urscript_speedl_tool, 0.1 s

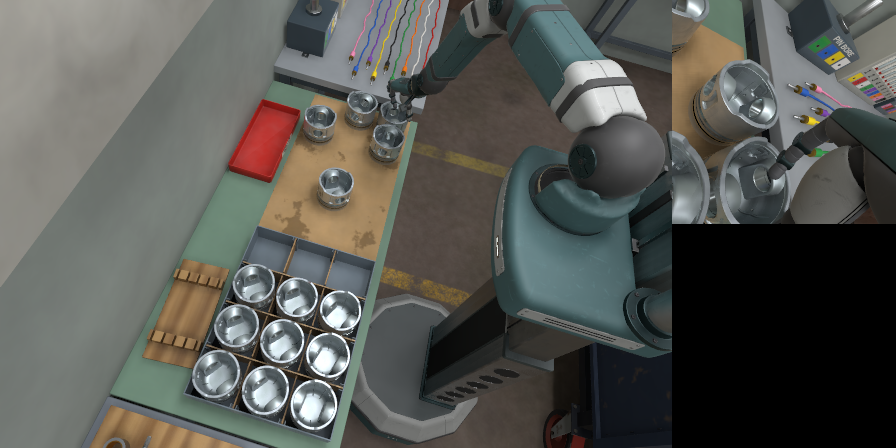R 318 945 982, 21 97 7, -49 4 87, 81, tips 15 -2 124, 21 64 126, 4 125 121. Base. Camera 1069, 11 86 50, 99 -12 0

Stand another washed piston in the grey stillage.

speedl(in_tool([0.025, 0.004, 0.107, 0.00, 0.00, 0.00]), a=5)
rq_move(38)
set_thumb([0.000, 0.000, 0.000])
set_index([0.000, 0.000, 0.000])
set_middle([0.000, 0.000, 0.000])
set_base([0.000, 0.000, 0.00])
